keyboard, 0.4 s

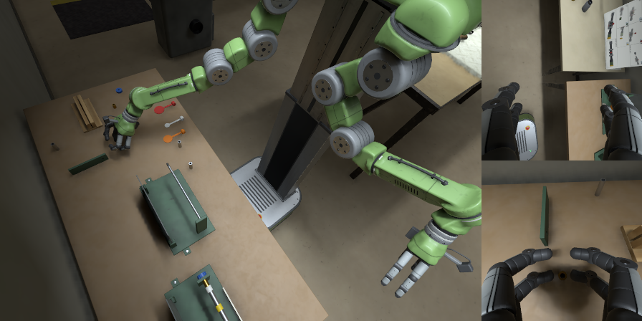R -424 914 576, -55 74 -37, -56 0 83, 23, tips 18 -20 131, 18 19 131, -18 20 131, -18 -20 131. L 526 687 76, -17 86 -48, -79 -41 -46, 126, tips 18 74 147, 18 -74 147, -18 -74 147, -18 74 147. Base. Camera 948, 10 86 50, 99 -12 0

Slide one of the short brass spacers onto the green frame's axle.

R> a1 f16 s1 x1
